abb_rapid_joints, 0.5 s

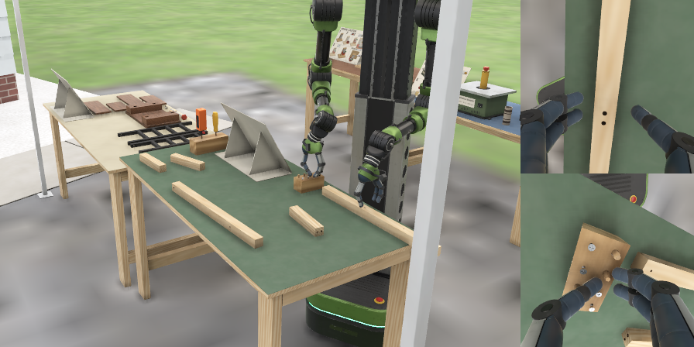R joints -28 -32 110 -30 -87 -51, 258 -180 876, 18 17 -97, 5 98 18, 12, tips 0 -15 145, 12 14 146, -12 14 146. L joints -17 -14 97 5 -46 164, 413 121 876, 0 9 -100, 87 -49 -5, 59, tips 0 38 145, 12 -38 147, -12 -38 146. Torso joints 811. Base. Camera 2385 701 1815, -81 -44 -38, -47 88 0
T_ROB_R: MoveAbsJ [-27.6,-32.2,109.8,-29.9,-87.2,-50.9], vmax, fine, tool0;
T_ROB_R: g_MoveTo 12.1;
T_ROB_R: Set_thumb [0.0,-14.7,145.0];
T_ROB_R: Set_index [11.5,14.5,146.3];
T_ROB_R: Set_middle [-11.5,14.5,146.4];
T_ROB_L: MoveAbsJ [-17.3,-13.5,96.8,5.4,-46.0,163.9], vmax, fine, tool0;
T_ROB_L: g_MoveTo 59.2;
T_ROB_L: Set_thumb [0.0,38.5,145.3];
T_ROB_L: Set_index [11.5,-37.8,146.8];
T_ROB_L: Set_middle [-11.5,-37.8,146.2];
Set_torso [810.7];
Set_base [0.0,0.0,0.0];

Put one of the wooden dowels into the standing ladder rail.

T_ROB_R: MoveAbsJ [-27.8,-32.1,109.5,-29.8,-87.1,-50.6], vmax, fine, tool0;
T_ROB_R: g_MoveTo 3.2;
T_ROB_R: Set_thumb [0.0,-10.9,145.0];
T_ROB_R: Set_index [11.5,8.9,146.4];
T_ROB_R: Set_middle [-11.5,8.9,146.5];
T_ROB_L: g_MoveTo 59.9;
T_ROB_L: Set_thumb [0.0,38.7,145.3];
T_ROB_L: Set_index [11.5,-38.1,146.8];
T_ROB_L: Set_middle [-11.5,-38.2,146.2];
Set_base [-0.2,-0.1,0.0];
